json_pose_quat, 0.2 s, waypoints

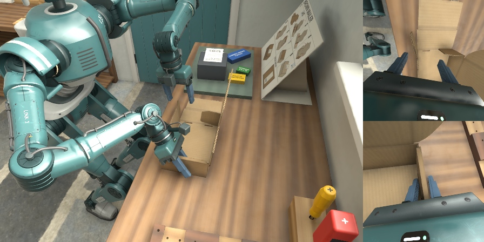R 521 -221 774, 59 -13 -80, 11 -96 24, 25. L 418 6 853, 19 -1 -98, 98 -12 19, 77. Base. Camera 688 -669 1430, -27 67 -69, 94 34 -4
{"right": {"position": [0.521, -0.221, 0.774], "rotation": [0.098, 0.944, 0.089, 0.303], "gripper": 0.025}, "left": {"position": [0.418, 0.006, 0.853], "rotation": [0.067, 0.744, 0.662, 0.067], "gripper": 0.077}, "base": [0.000, 0.000, 0.000]}

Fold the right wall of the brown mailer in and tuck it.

{"right": {"position": [0.523, -0.222, 0.772], "gripper": 0.024}, "left": {"position": [0.426, 0.005, 0.851], "rotation": [0.062, 0.708, 0.700, 0.066], "gripper": 0.065}}
